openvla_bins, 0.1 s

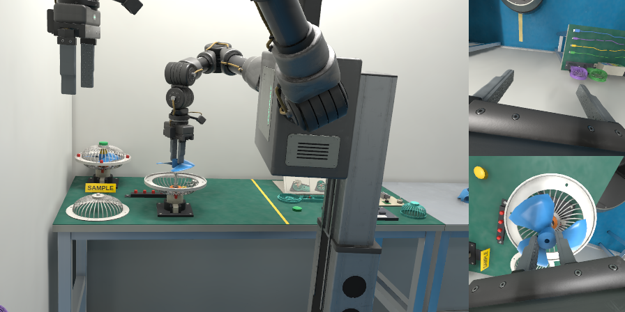R -195 8 1648, -7 97 23, 68 21 -70, 30. L -254 -119 790, -7 97 22, 6 23 -97, 110. Base. Camera 1368, 7 -97 -22

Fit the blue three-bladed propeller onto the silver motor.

128 130 127 128 128 128 0 128 128 128 128 128 128 255 128 128 128
